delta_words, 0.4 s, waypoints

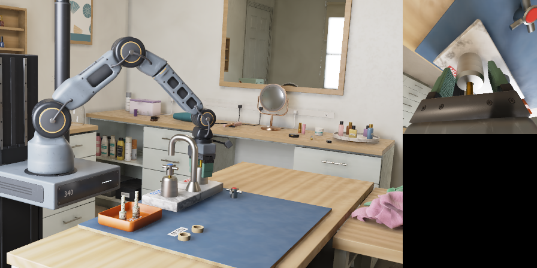R 17 387 1650, 0 100 0, 54 0 -84, 68. Base. Camera 470, 1 15 99, 100 -5 0

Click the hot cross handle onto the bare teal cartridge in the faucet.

R right 4 up 59 near 2 ccw 2 close 37 B500500500
